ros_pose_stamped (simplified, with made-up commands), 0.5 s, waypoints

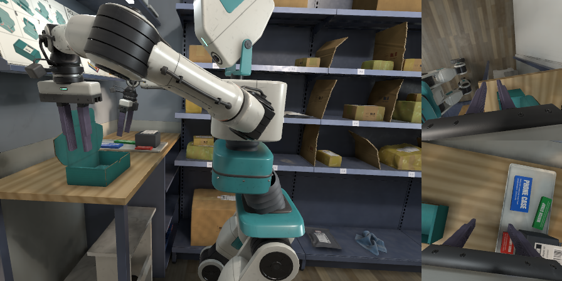R 603 -343 115, 21 1 -98, 4 -100 0, 93. L 486 207 181, 0 -12 -99, 100 0 0, 30. Base. Camera 119 782 339, 3 -98 -21, -100 -4 4
right_pose: {position: {x: 0.6034, y: -0.3431, z: 0.1150}, orientation: {x: -0.994, y: -0.022, z: -0.104, w: 0.002}}
right_gripper: {position: 0.0929}
left_pose: {position: {x: 0.4861, y: 0.2069, z: 0.1810}, orientation: {x: 0.705, y: 0.706, z: -0.044, w: 0.043}}
left_gripper: {position: 0.0299}
base: {forward: 0.0000, left: 0.0000, turn_left: 0.000}

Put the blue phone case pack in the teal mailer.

right_pose: {position: {x: 0.6034, y: -0.3431, z: 0.1149}, orientation: {x: -0.994, y: -0.022, z: -0.104, w: 0.002}}
left_pose: {position: {x: 0.4862, y: 0.2070, z: 0.1808}, orientation: {x: 0.704, y: 0.707, z: -0.041, w: 0.044}}
base: {forward: 0.0505, left: 0.0000, turn_left: 0.000}
